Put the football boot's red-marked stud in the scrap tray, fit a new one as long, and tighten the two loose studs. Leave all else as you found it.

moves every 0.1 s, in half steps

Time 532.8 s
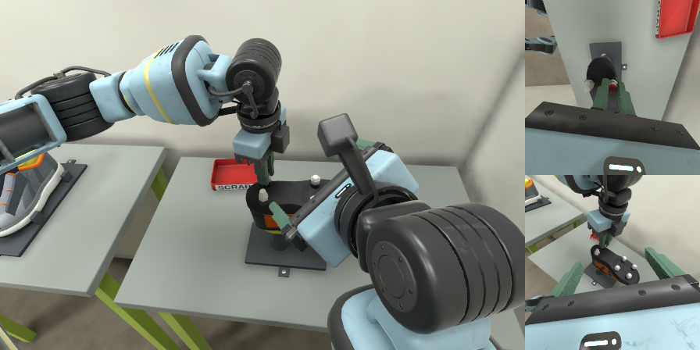C545 R509574320471549582577460550110e518618245 L493609352500600500541500591015e417565359

hold
hold
L500500500500500500510
L500500500500500500509
hold
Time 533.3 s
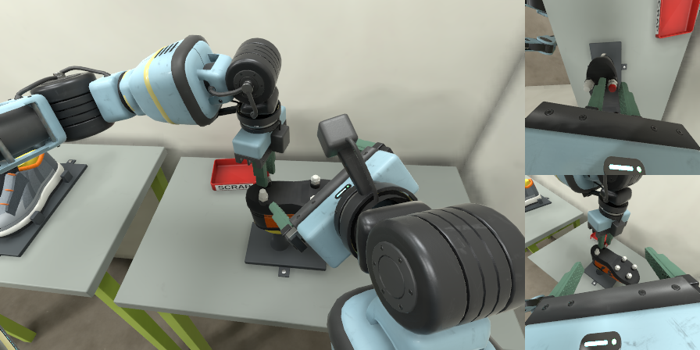C545 R509574320471549582577460550110e518618245 L493609352500600500541500591024e417565359

hold
L500500498500512500500e499488504
L500496500500554500500e497470509
L500494500500594502500
L500496500500612500500
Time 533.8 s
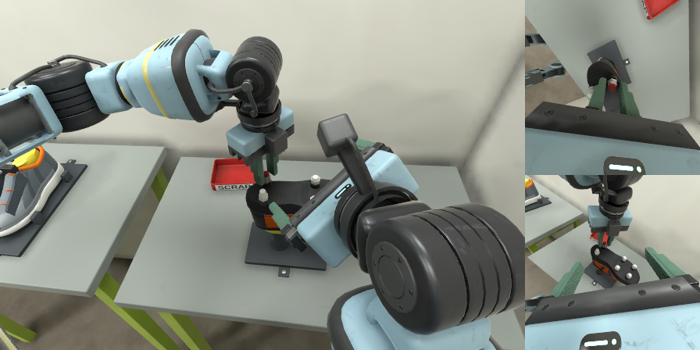C545 R509574320471549582577460550110e518618245 L493608351500600500579500561024e417561360

L500500500498616500500
L498500502500616500500
L500500500500616500500
L500500500500618500500
L500500500500616500500
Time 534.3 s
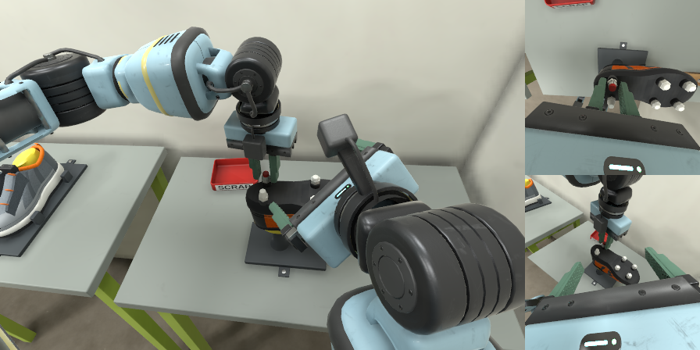C545 R509574320471549582577460550110e518618245 L493608351501600500591500458024e417558361

L500500500500618500500
L500500500498616502500
L500498500498616502500
L500500500500618500500
L500500500500618500500
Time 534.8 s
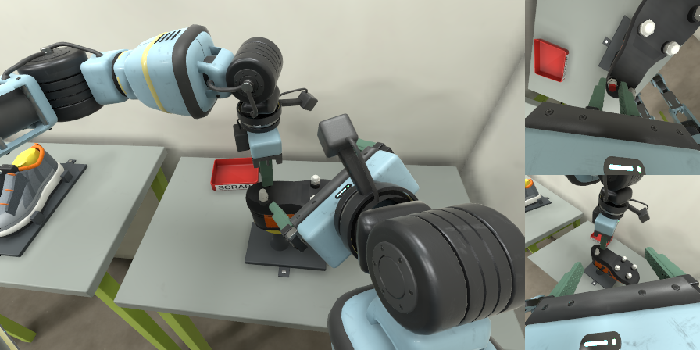C545 R509574320471549582577460550110e518618245 L493608351500600500505500400024e417556361

L500500500498616500500
L500500500498616500500
L500500500500616500500
L500500500500616500500
L500500500498616500500e500486502
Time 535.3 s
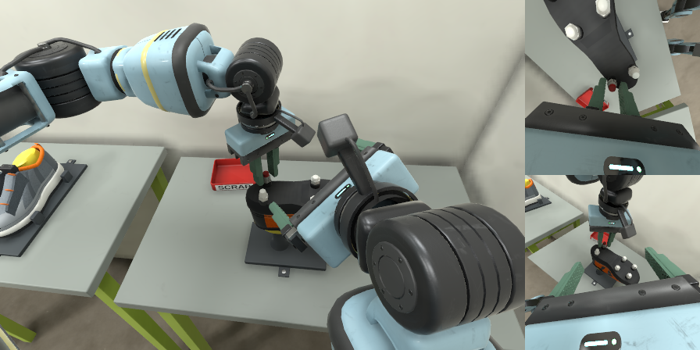C545 R509574320471549582577460550110e518618245 L493608351500600500414500449024e417554361

L500500500498618500500
L500500500500618500500
L500500500500616500500
L500500500500614502500
L500500500500610502500
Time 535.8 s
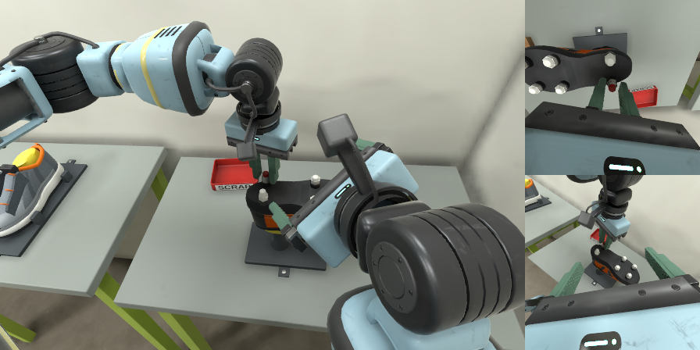C545 R509574320471549582577460550110e518618245 L493608351500600501415500552024e417552362

L500500500498598500500
L500500500498564500500
L500500502500530500484
L500500500
hold
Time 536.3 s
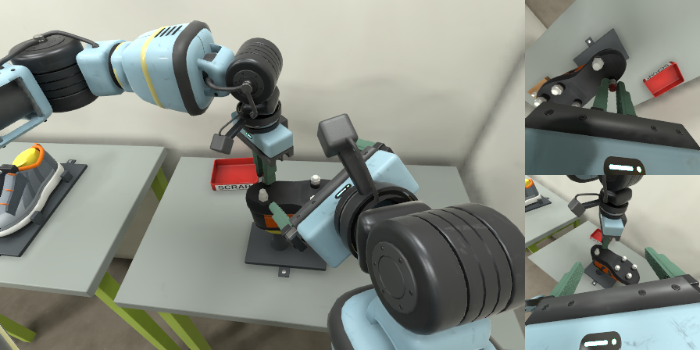C545 R509574320471549582577460550110e518618245 L493608351500600500442500582015e417551362

hold
L500500500500490500500
L500500500500448500500
L498498500500404500500
L498498500500388500500
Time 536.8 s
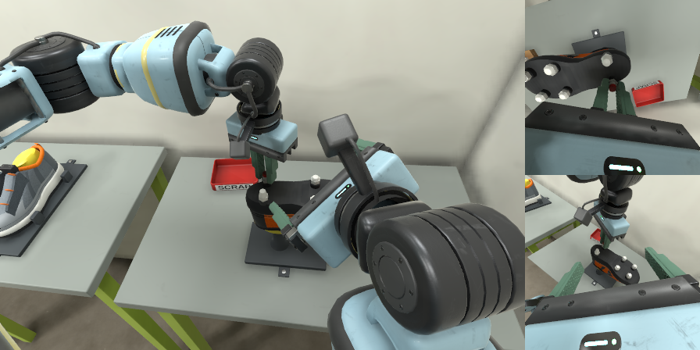C545 R509574320471549582577460550110e518618245 L493608351500600500411500546015e417552362

L500498500502386500500
L500496500502384500500
L500496500502384498500
L500496500502384498500
L500496500500382500500
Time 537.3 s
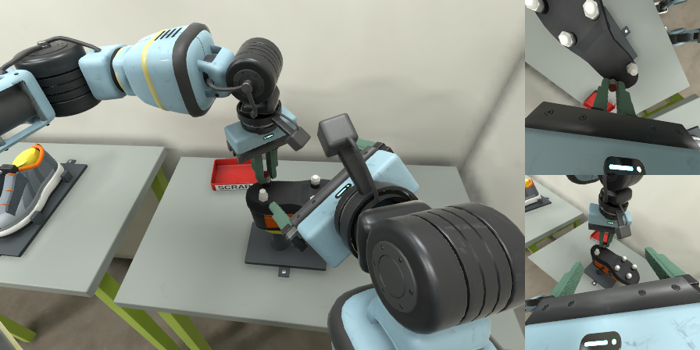C545 R509574320471549582577460550110e518618246 L493608351500600500418500443015e417554362

L500496500500382500500
L500496500502384500500
L500496500502384500500
L500496500502384500500
L500496500502384500500
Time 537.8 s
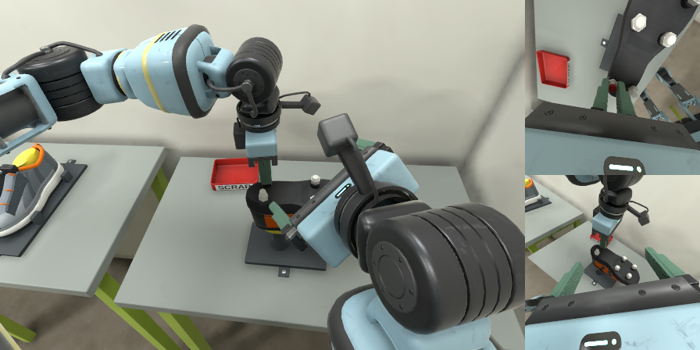C545 R509574320471549582577460550110e518618246 L493608351500600500513500401015e417556361

L500496500502384500500
L500496500502384500500
L500496500502384500500
L500496500500384500500e500500500
L500496500500384500500
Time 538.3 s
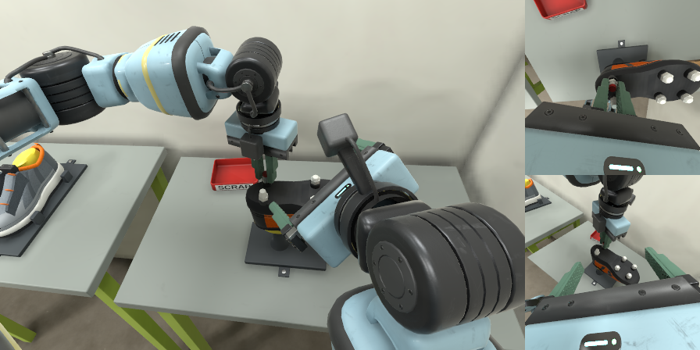C545 R509574320471549582577460550110e518618246 L493608351500600499593500464015e417557361

L500496500502384500500
L500496500502384500500
L500496500502384500500
L500496500502384500500
L500496500502384500500
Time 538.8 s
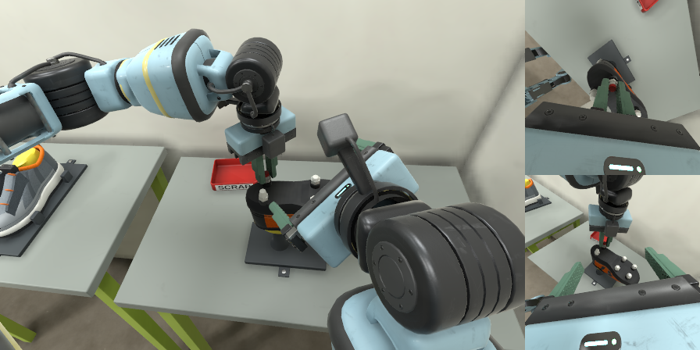C545 R509574320471549582577460550110e518618246 L493608351500600500575500566015e417560361

L500496500500394500500
L500496500500436500500
hold
L498502498500498500500
hold
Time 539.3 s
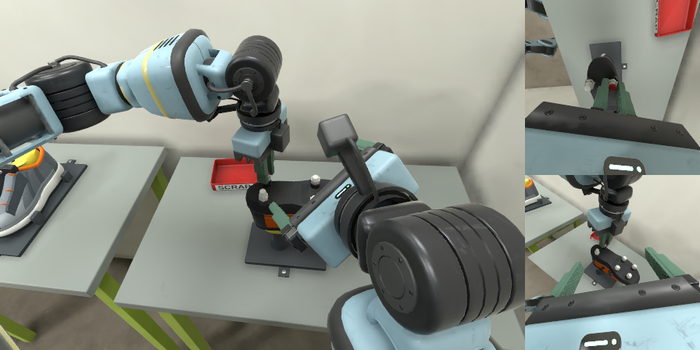C545 R509574320471549582577460550110e518618245 L493608351500600500544500590015e417561360

L500502500
R502502500501498496497 L500498500
R510510500503492481500 L500480500
R521520503504484465492 L498462502
R529528503505476446500 L492448515506504497500
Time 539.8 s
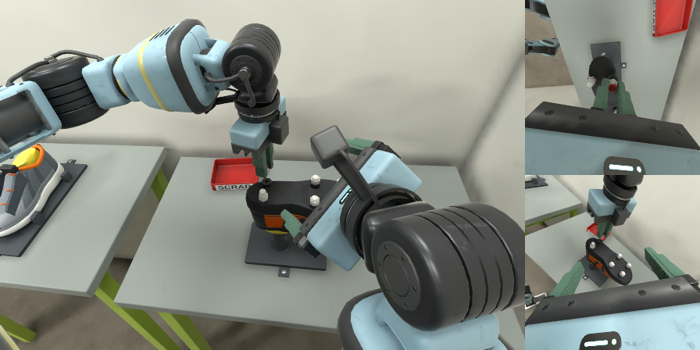C545 R512577320474552581563446555103e522618243 L493602352501600501545499590015e417559361

R537534504505468434487 L481446534511508494500
R543540505503460424500 L462464565520516488500
R546544506502454418494 L449490592528522485500
R546546506500450419500 L442514603530524485500
R547546504499446421493 L444532599530524487500
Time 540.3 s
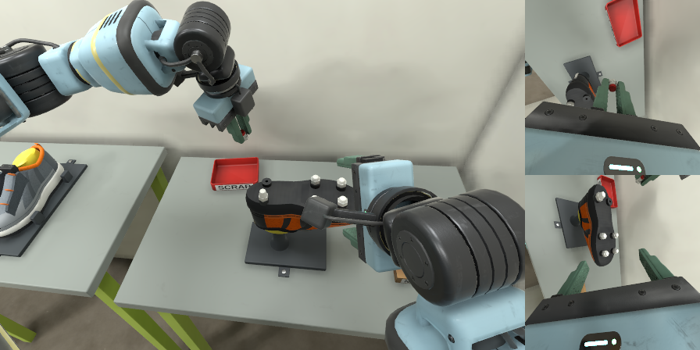C545 R524589321485566574487425565084e542611232 L481598373514597521558474577015e400555365

R547546504497444421500 L450556588525520490500
R549546504495442424494 L456574576519516493500
R549546504492440428500 L462590563513512496500
R549546504488438431494 L469596554512510498500e462532490
R549548504484436432500 L475592545508506499500e476528490
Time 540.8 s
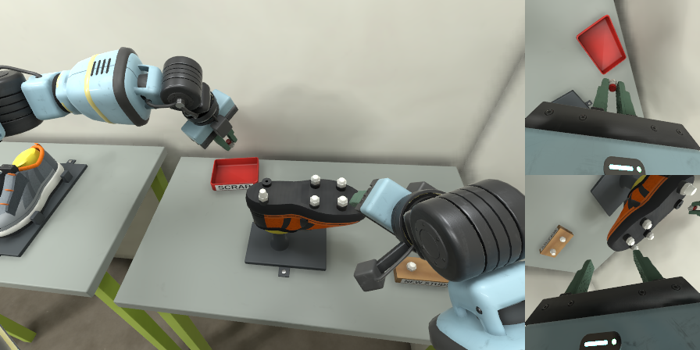C545 R538602322496578562415465539071e556599224 L471620391522592533566461564015e383564364

R549546504483432436494 L480580536506504499500e484528491
R547548504480430441500 L482572527504504499500e488526492
R549548502478428445493 L486560525504504499500
R549548502477426449500 L489544520502504500500
R549548502474424456494 L492532514
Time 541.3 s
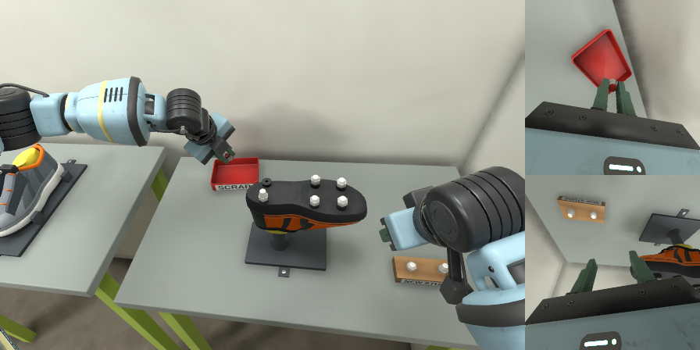C545 R552615323503590544404516475053e564588225 L467637398524591535568459560015e380570362

R547548502471422460500 L497516505
R549548502470420465494 L498504500502500500500
R549550502469418471500
R549550502469416475494 L500500500
R549548502472416480500
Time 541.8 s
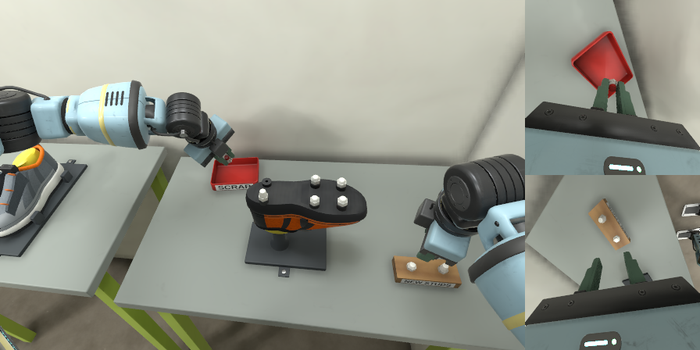C545 R565629323504598520456520413040e565581234 L466638399524590536568458560015e380571362

R547546502473416486495
R545544501476422490500
R539540502481430495497
R533534503486438498500
R529526503490448500500
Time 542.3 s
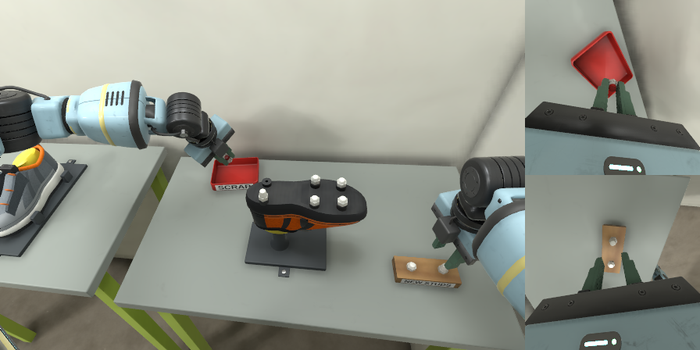C545 R576640323501600503520503402032e563578245 L466638399524590536568458560015e380571362

R523520502492460501500
R516516501494472501500
R508508501498486500500
R502502500500496500497
R500500500500500500497
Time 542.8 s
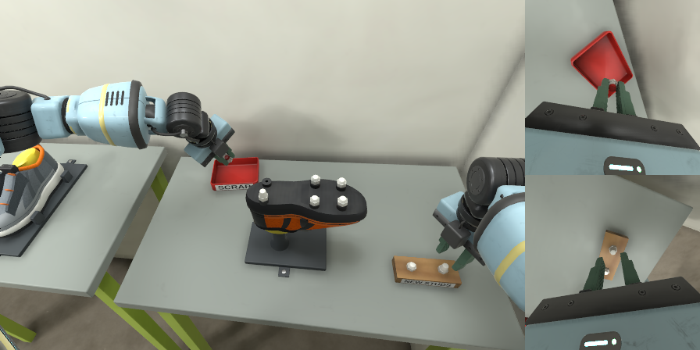C545 R579642323500600500537500407029e561577250 L466638399524590536568458560015e380571362

hold
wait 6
L500502500
hold
hold
R500502500500500500497 L502502502
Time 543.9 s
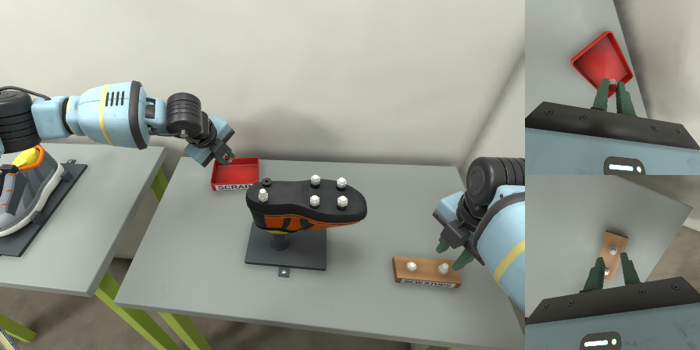C545 R579642323500600500536500407029e561577250 L466639399524590536568458560015e380571362

R502516498 L505516507
R504534497 L508532511
R504542497500502498500 L508548513
R500538500 L508552513500500500500
R498530500500500500500 L506550509
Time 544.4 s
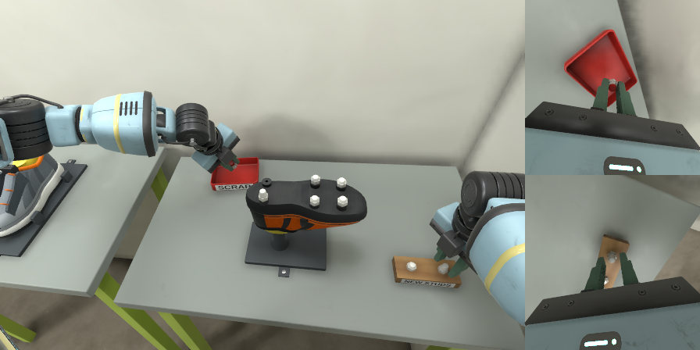C545 R579650323501600500536499407026e559580251 L468648401524591535568459560015e384576361

R500520502 L503542506500500500500
R500510500 L501532504
R500506500 L500524502
L502512500
R500500500500500500481 L500506500500500500515
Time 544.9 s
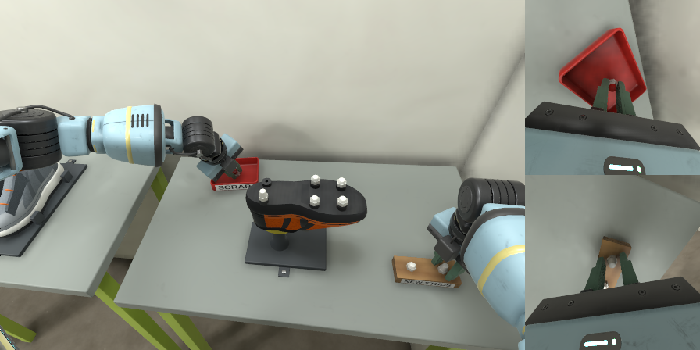C545 R580653323500600500536500407026e557581252 L469656402524591535568459560015e387580359

hold
R500500500
hold
hold
L500500500
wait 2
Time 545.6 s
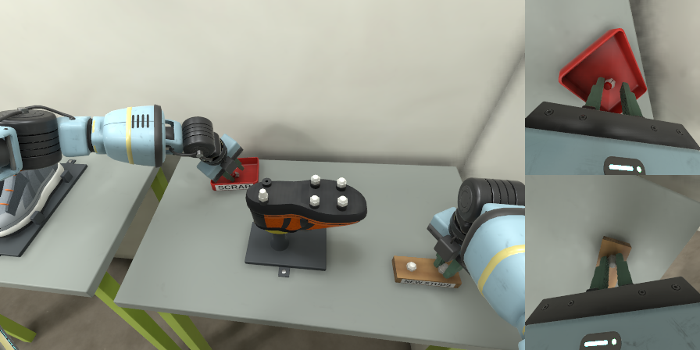C545 R580653323500600500536500407015e558581252 L469656402524591535568459560030e387580359

R500482500 L497482496e493486507
R498458500502498500500 L494460491
R496432503506490497500 L486438490500498500500
R493414505511480492500 L474428492500496500500
R485396509516468485500 L453422500500492500500
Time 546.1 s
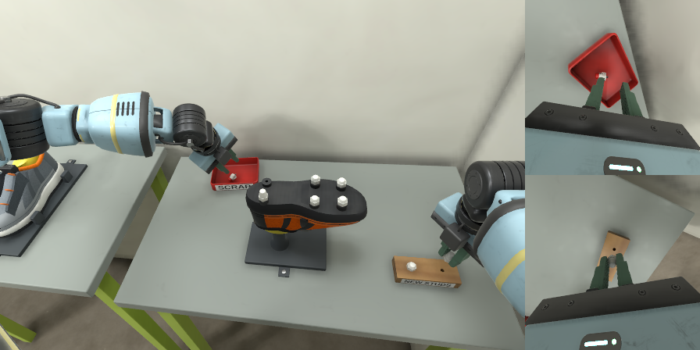C545 R579640324503600504543503410015e562577247 L465644401523590536567458561030e381574361

R480384512519458481500e536456459 L434426507498488500500
R476378514519454479500 L425438515498484500500
R470380515517452479500 L424452517498484500500
R453388520513450480500 L432464518500486500500e448472493
R435398525507450479500 L444470516500488500500
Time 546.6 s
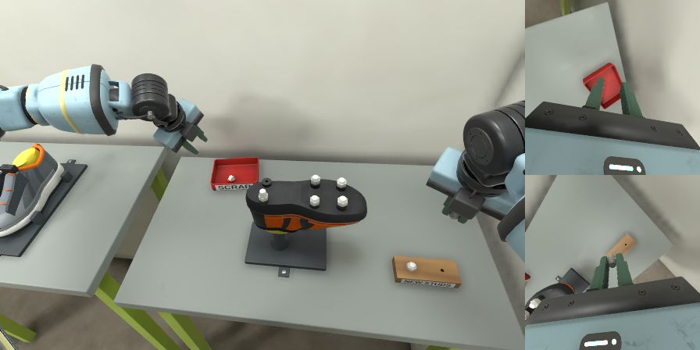C545 R570608328516596525577503437015e570566239 L447628404518591538559459570030e364565361

R414422531499452482500 L457478511500490500500
R396446534492454489500 L467484510500494500500
R386468536487458494500 L483490505
R380486535486462498500 L494496503500498500500
R378498535484464503500
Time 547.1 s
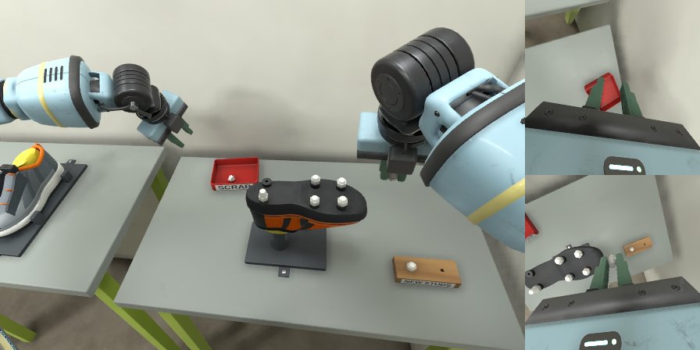C545 R542595337514596524596492474015e563559255 L439624406516591539555459573030e359562359

R378500535482466503500
R378500535483466505500
R378502535485466505500
R386502532487466506500
R397506528487470506500
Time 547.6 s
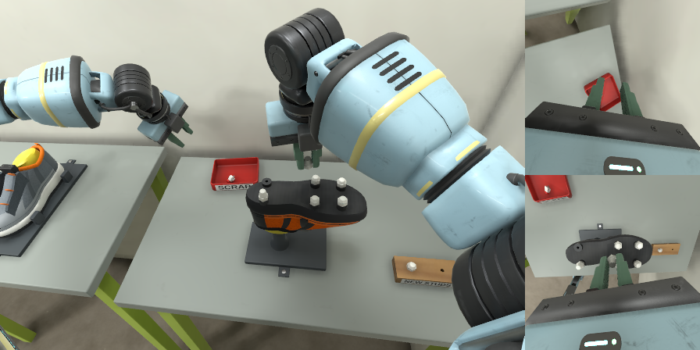C545 R510595347504599513600495508015e546557276 L440624406516591539555459573030e359562359

R417516522487474504500
R434526517486478502500
R455530510488482502500
R472528505490488502500
R488518502
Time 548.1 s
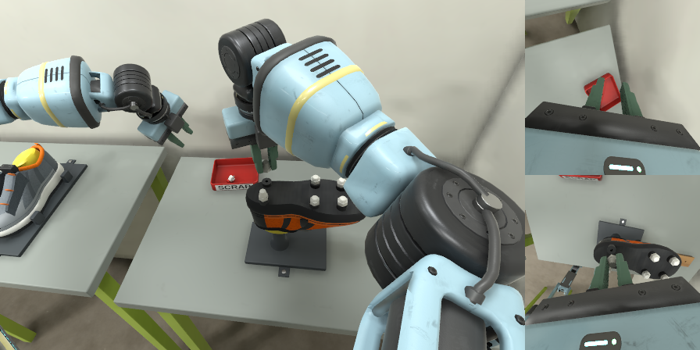C545 R494601351500600501596500527015e532558285 L440625406516591539555459573030e359562359

R496506501
hold
hold
R500506502
R501512504500498498500
